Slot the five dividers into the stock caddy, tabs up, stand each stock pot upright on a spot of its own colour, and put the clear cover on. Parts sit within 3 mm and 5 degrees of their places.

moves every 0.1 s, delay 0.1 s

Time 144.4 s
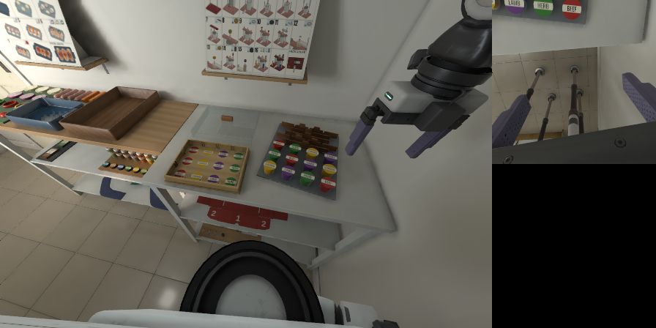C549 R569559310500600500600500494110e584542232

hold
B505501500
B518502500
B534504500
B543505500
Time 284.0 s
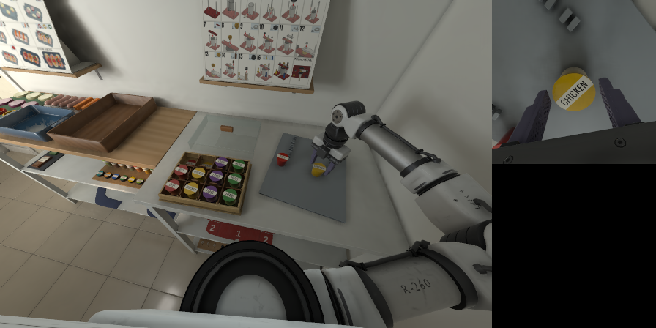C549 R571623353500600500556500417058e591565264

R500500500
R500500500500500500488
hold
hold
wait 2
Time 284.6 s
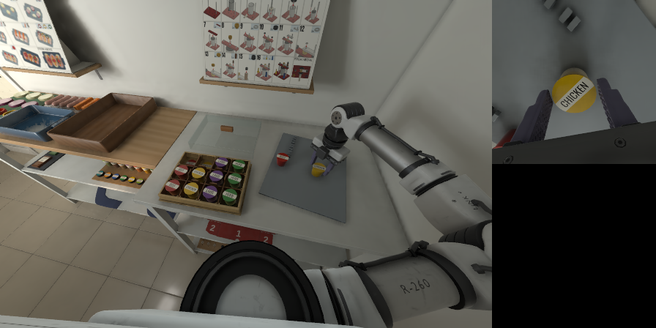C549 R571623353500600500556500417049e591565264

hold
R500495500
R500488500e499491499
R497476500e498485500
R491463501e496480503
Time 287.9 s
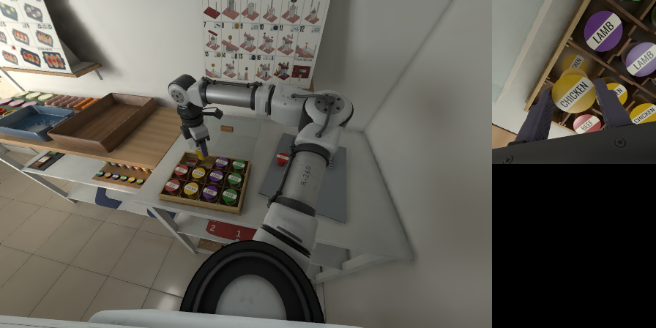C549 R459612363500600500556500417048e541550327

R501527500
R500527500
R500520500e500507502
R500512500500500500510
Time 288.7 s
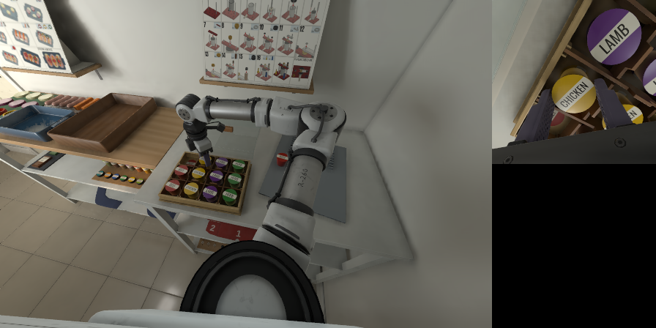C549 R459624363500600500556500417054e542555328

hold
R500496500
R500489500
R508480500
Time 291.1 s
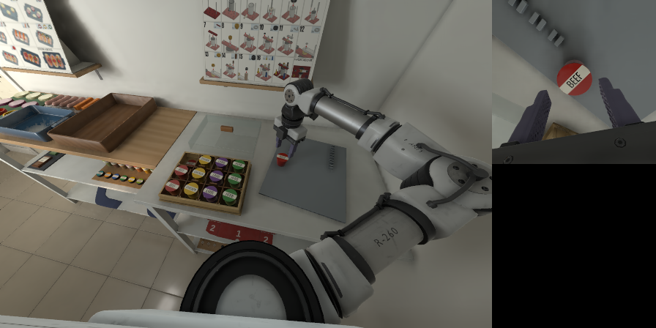C549 R538613366500600500556500417058e582555287

R500512499
R500518499
R500520500
R500518501
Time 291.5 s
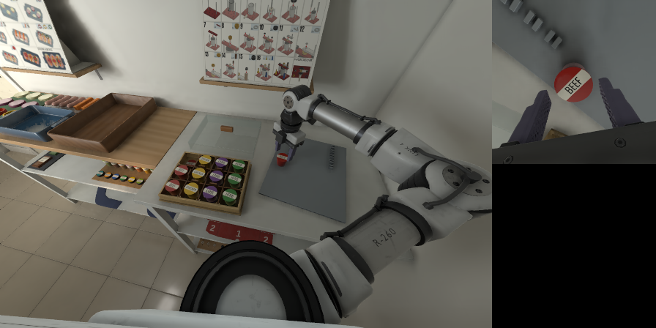C549 R538619366500600500556500417058e582558287

R500513501
R500506500
hold
hold
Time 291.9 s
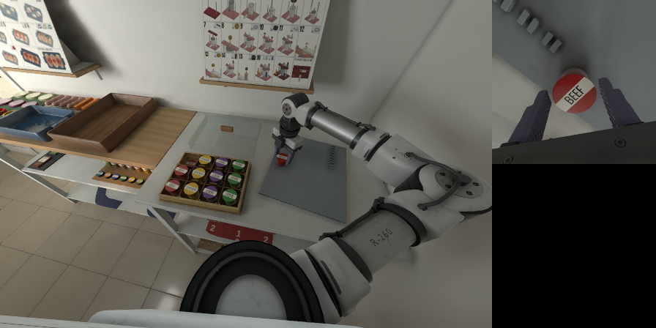C549 R538624366500600500556500417058e583561288

R500500500500500500488
hold
hold
hold
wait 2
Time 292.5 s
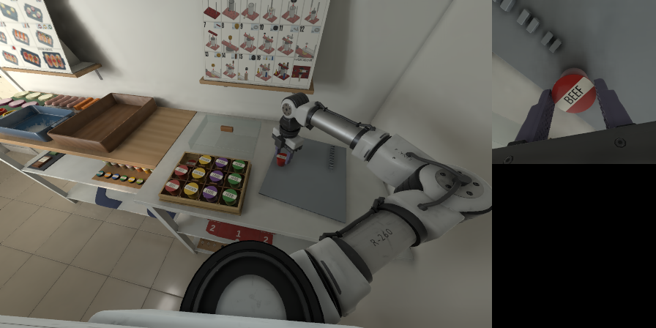C549 R538624366500600500556500417048e583561288

R500499500e499496500
R500493500e499493499
R499483500e499490498
R496470500e497486500
R489462500e494481503
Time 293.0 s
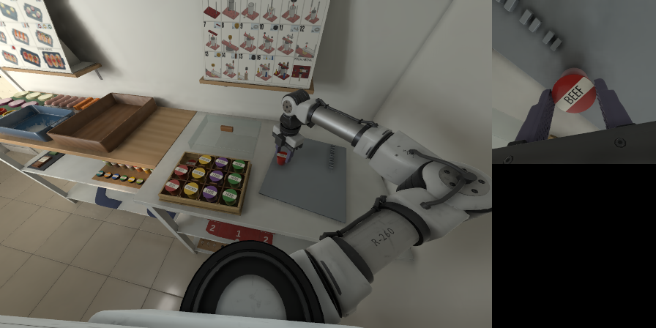C549 R538620366500600500556500417048e582558288

R472470500e489482512
R456485500e486489520
R447496501e484494525
R446500501e481495528
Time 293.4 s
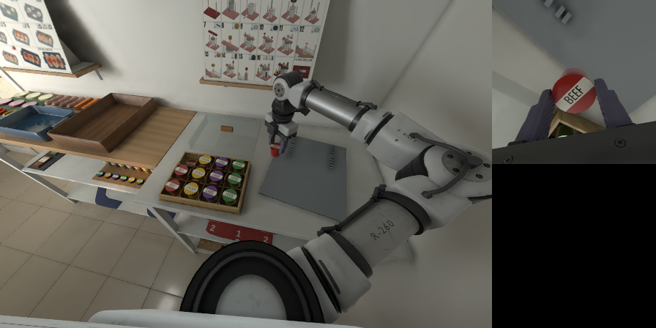C549 R527609366500600500556500417048e578552292

R446501500e479496529
R446502500e477498530
R446502500e475498530
R446502500e473497529
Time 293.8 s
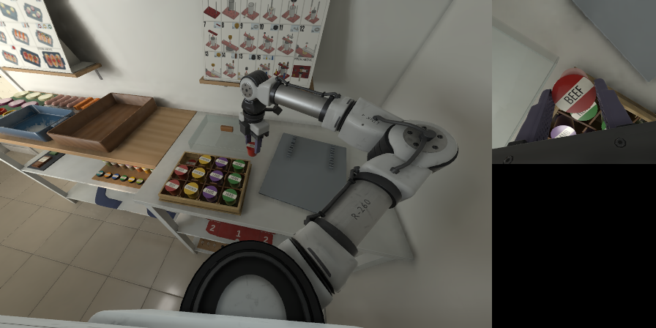C549 R504609366501600500556500417048e569550304

R446501500e470496528
R446501500e468497528
R447501501e466499527
R447501501e463499526
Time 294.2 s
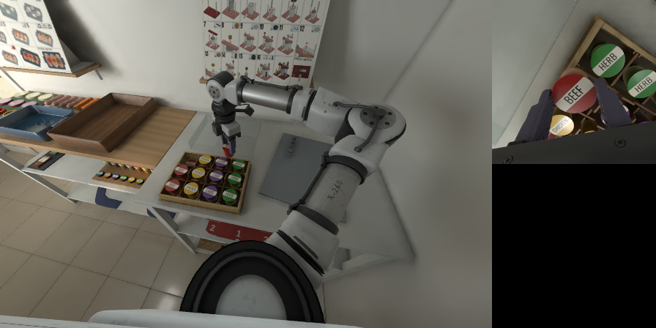C549 R481610366501600500556500417048e556548317

R446501500e462500524
R446501500e459500523
R448502500e459501520
R452501500e461502517
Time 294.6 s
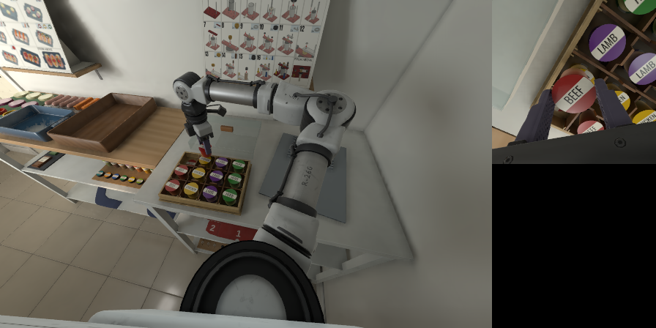C549 R459610366501600500556499417048e540548327

R463501500e470502512
R476501500e480501507
R489500501500500501500
hold
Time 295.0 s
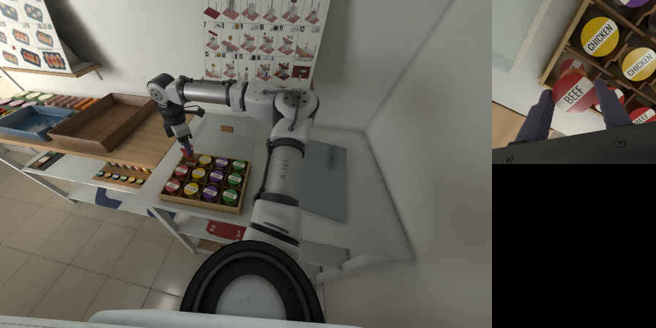C549 R443611366501600500556499417048e526549333

R500499500
hold
R500501500
R500507500
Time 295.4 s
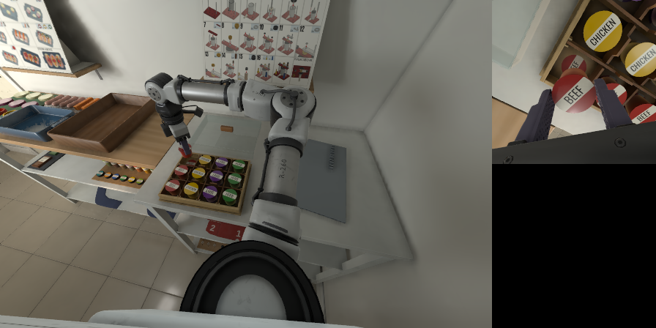C549 R442611366500600500556500417048e526549333

R501515500
R500523500
R500527500
R500524500e500508502
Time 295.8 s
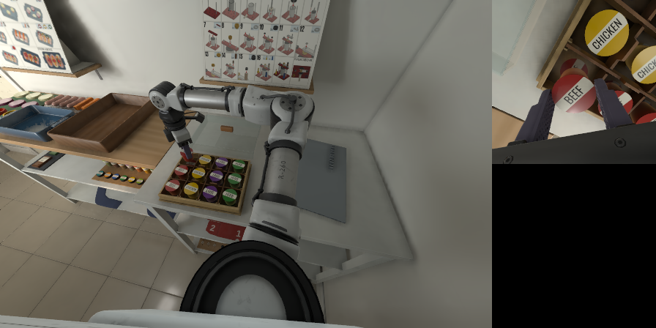C549 R442618366500600500556500417048e526552334

R500516500500500500510
R500507500
R500502500
hold
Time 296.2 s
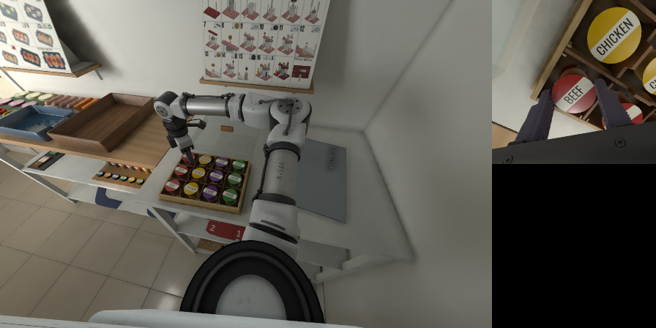C549 R442624366500600500556500417048e526555334

hold
hold
R500499500
R500493500
R501484501500499500513
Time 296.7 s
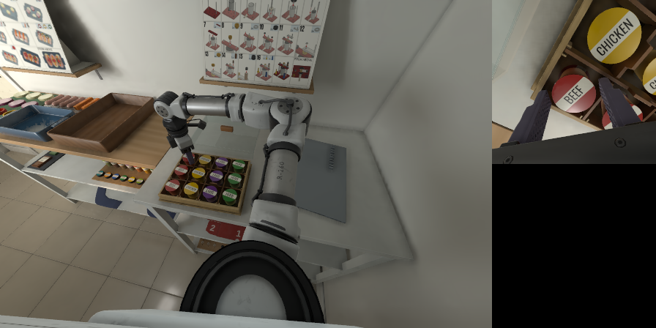C549 R442624366500600500556500417058e526555334

R507474508501495499500
R515469516501491499500
R523476525502487498500e508491495
R528488531502484498500e509496496
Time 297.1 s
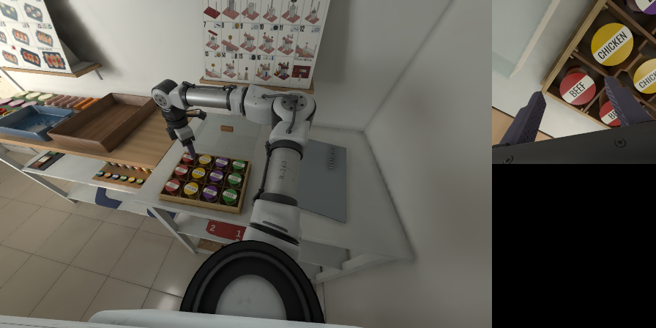C549 R445614369501600501562500421071e527552333

R529496534502483498500e508501498
R530498535502482498500e509504498
R530498535503482498500e507504499
R529498535503482498500e506504499
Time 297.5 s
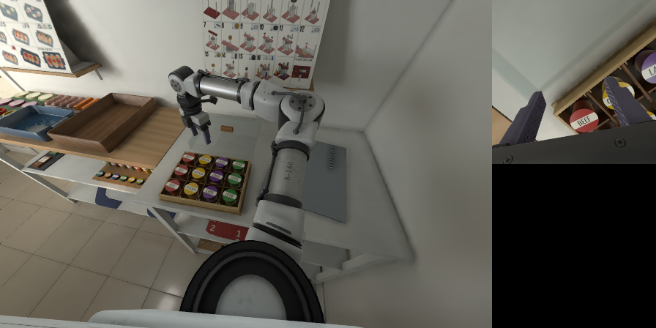C549 R457611383503600504579500439071e531551332

R529498534504482498500e506504499
R530498534504482498500e506504499
R529497533503483498500e504503499
R526497531503484499500
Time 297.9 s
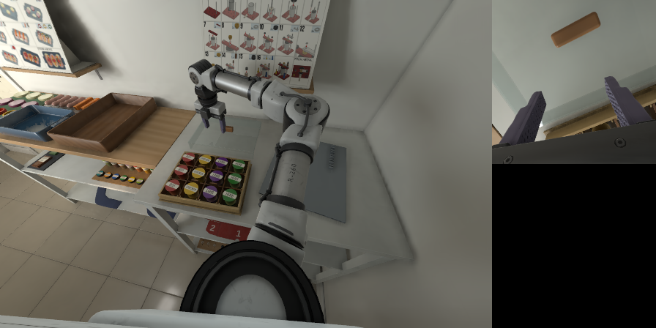C549 R469610398504599509592500461071e534553331

R519499524503488499500
R512500516502492499500
R505499507
R502499502
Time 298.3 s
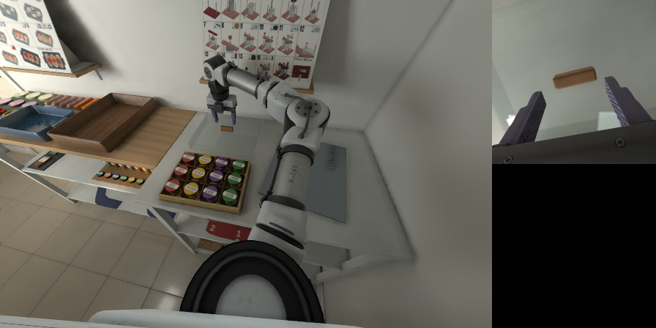C549 R478609408503599513598500479071e534555331

hold
hold
R499506501
R499513501
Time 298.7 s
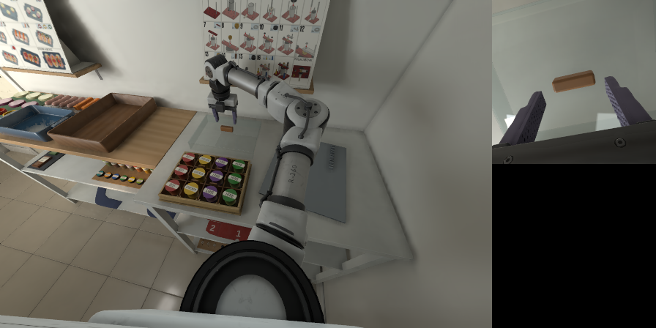C549 R478609409503599513598500479071e534555331

R499520501
R500522500
R500519500e503508500
R500514500e501503500
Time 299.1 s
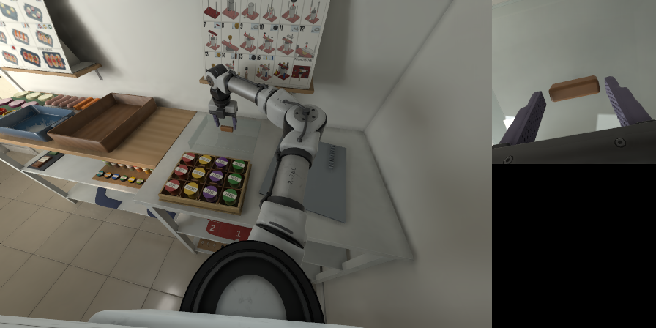C549 R478617409503599513598500479071e535559332

R500507500
hold
hold
R500500500500500500474
hold
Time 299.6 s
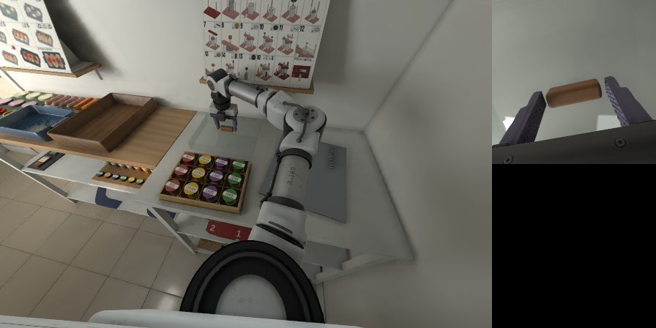C549 R478620409503599513598500479071e535560332

hold
hold
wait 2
R500497500
R500492500
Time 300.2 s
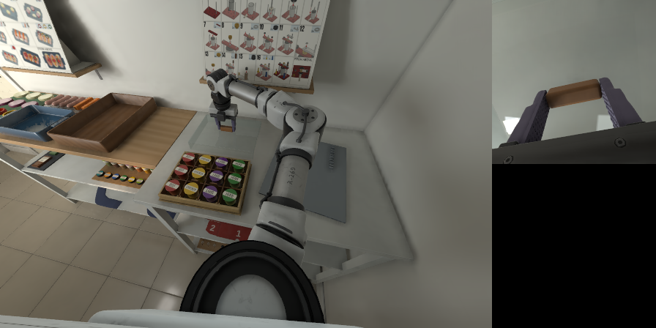C549 R478620409503599513598500479060e535560332

R500481500
R500468500
R498462491
R495466477e510479490
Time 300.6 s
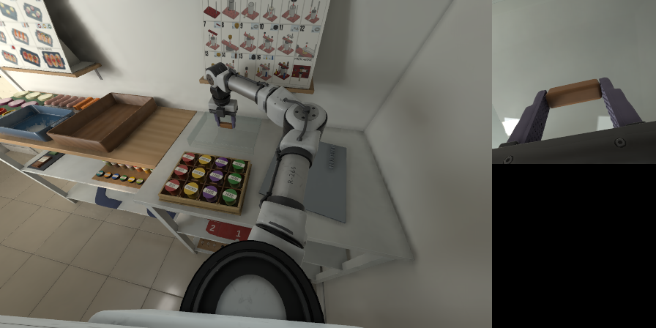C549 R478613409503599513598499479060e534557332

R492478463500499500500e517480487
R490490452e523486485
R489499446e523490485
R489502445e520492486
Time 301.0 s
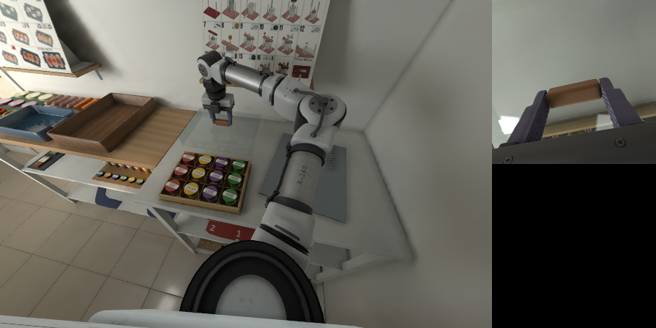C549 R475604395503599514598500480060e541550327

R489501445499499500500e517492487
R489501444e514492488
R488502444e512495490
R488502444e511508496
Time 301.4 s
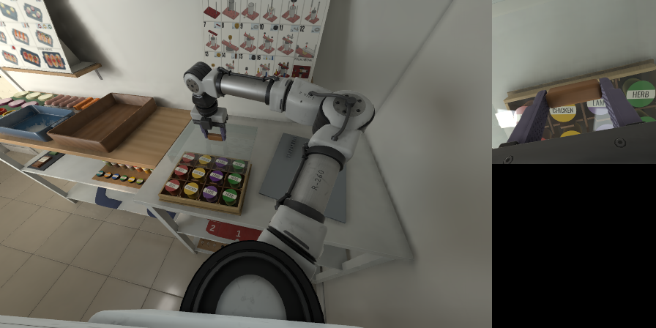C549 R471604372503599514598500481060e548546321

R489501448499499500500e508510499
R491501455e505504498
R493500465e502498498
R495500476e500497499
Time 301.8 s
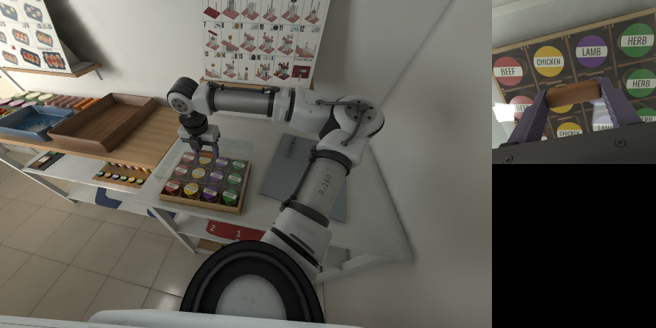C549 R466605351503599513598500481060e552548320

R497499487
hold
R500499499
hold
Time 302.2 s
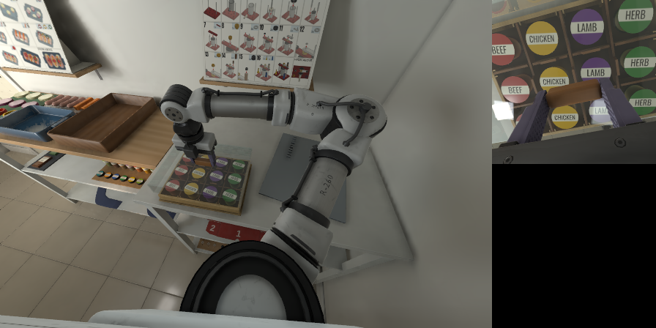C549 R465605344502599513598500481060e552547319

R500499499
R499500499501500499500
R498502499
R497503499501500499500
R498503499501500499500
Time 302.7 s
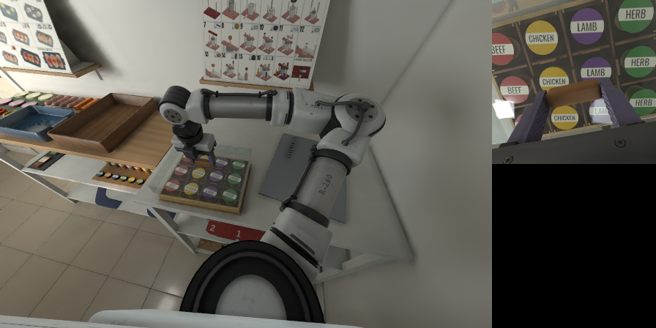C549 R465606344503599514598499481060e551547320

R499503499502500498500
R499504499
R499504499501500499500
R500504500
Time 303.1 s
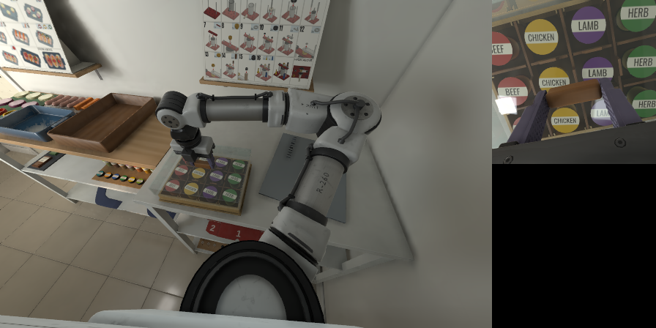C549 R464608344505599516598498481060e550547321

R500504500
R502502501
R503501502
R502502502
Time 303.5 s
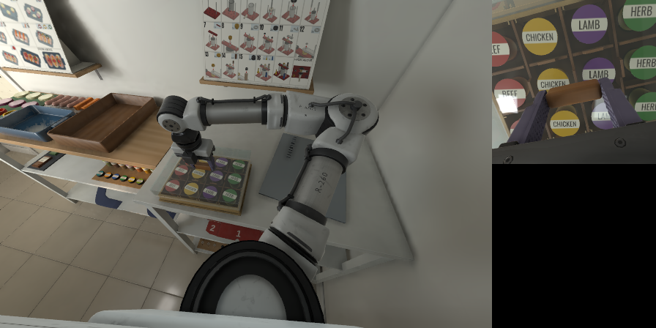C549 R464610344506599516598497481060e550548321

R501504501499500501500
R501504501
R501504501499500502500
R501504501
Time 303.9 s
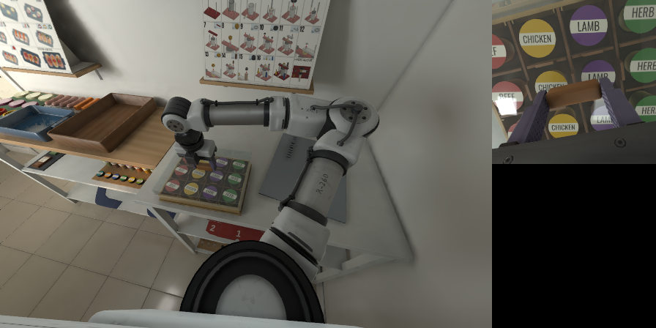C549 R465612344505599514598498481060e551550321

R501505500500500501500
R500504500
R500504500500500500500
R499504500
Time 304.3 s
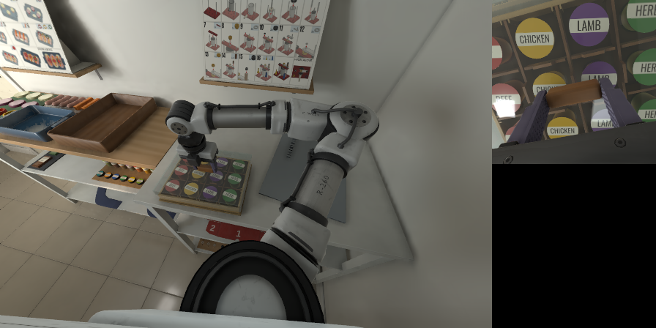C549 R465614344503599514598500481060e552552321

R499504500
R500504500
R500504499
R500505500e502499499
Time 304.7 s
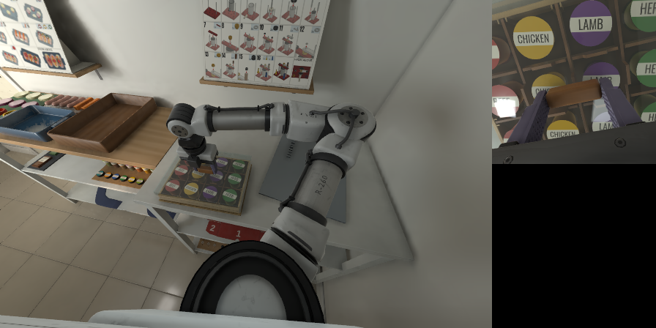C549 R465617344503599513598500482060e552553322

R500504500
hold
hold
R500499500500500500500
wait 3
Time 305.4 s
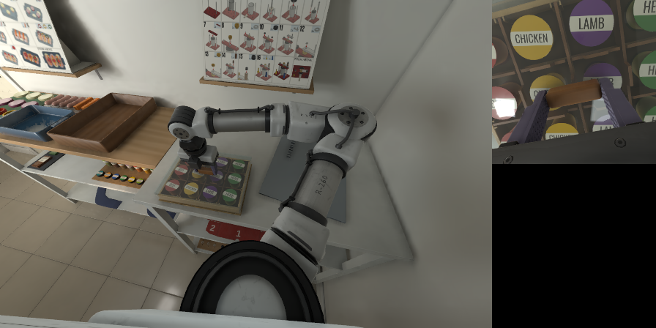C549 R465618344502599514598500482060e552553321

R500500500500500500511
hold
hold
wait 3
R500498500
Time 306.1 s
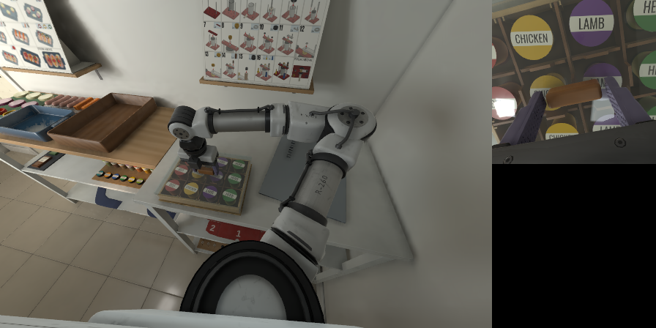C549 R465618345502599514598500482071e552553321

R500490500
R500479498500500500519
R500464491
R499453481e500476490
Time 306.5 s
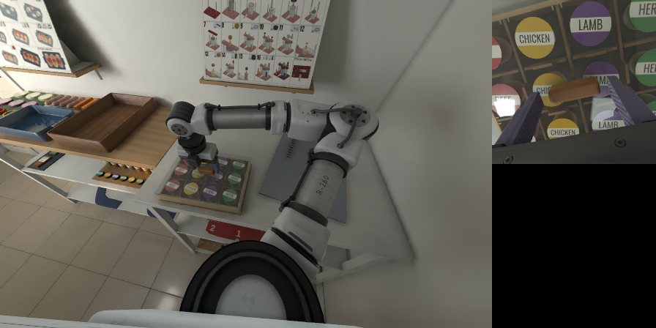C549 R465613344502599514598500482085e552551321

R498454469e500473488
R497462462e499476489
R498473467
R499483477
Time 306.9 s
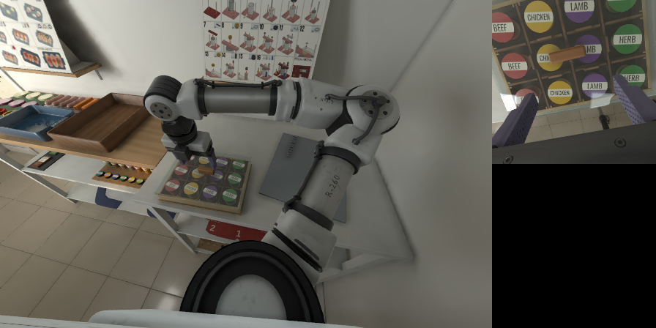C549 R464595333502599514598500482090e552541316

R499493489
hold
R500500500
hold
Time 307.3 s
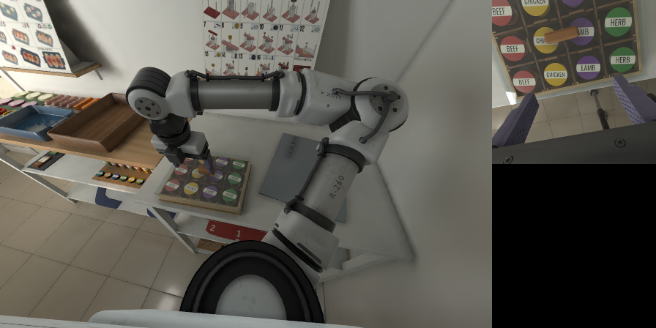C549 R464591327502599514598500481090e552538315

hold
hold
hold
hold
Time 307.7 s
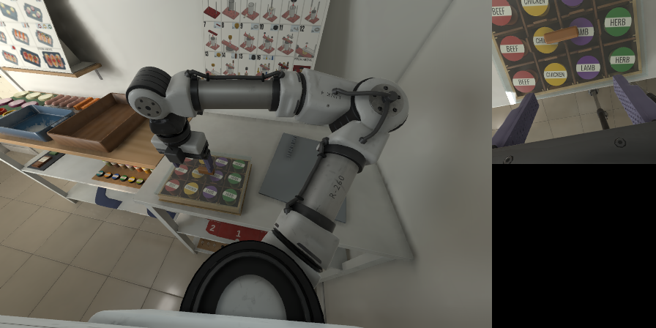C549 R464591327502599514598500481090e552538315

hold
hold
hold
hold
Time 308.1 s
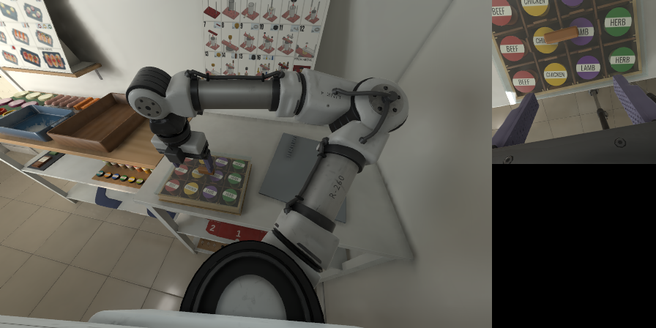C549 R464591327502599514598500481090e552538315

done
